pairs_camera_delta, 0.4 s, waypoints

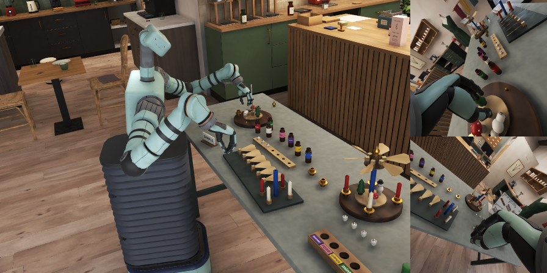R 72 44 1262, 10 88 46, 100 -9 -3, 0, tips 12 36 104, 18 44 105, 3 41 105. L 229 -188 2114, 12 89 43, -73 -21 65, 29, tips 13 -18 105, 18 -59 106, 3 -59 106. Base. Camera 928, -10 -89 -45

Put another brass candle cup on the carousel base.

R: position x=+0 y=+0 z=+0 rotation rx=-0.1 ry=+0.0 rz=+0.0 thumb thumb_x=+0 thumb_y=+4 thumb_z=-1 index index_x=+0 index_y=-2 index_z=-1 middle middle_x=+0 middle_y=-1 middle_z=-1 | L: position x=+10 y=+43 z=-151 rotation rx=-0.5 ry=-13.7 rz=-5.5 grip=+5 thumb thumb_x=+0 thumb_y=+2 thumb_z=+0 index index_x=+0 index_y=-3 index_z=+0 middle middle_x=+0 middle_y=-3 middle_z=+0 | base forward=+0 left=+0 turn_left=+0.0
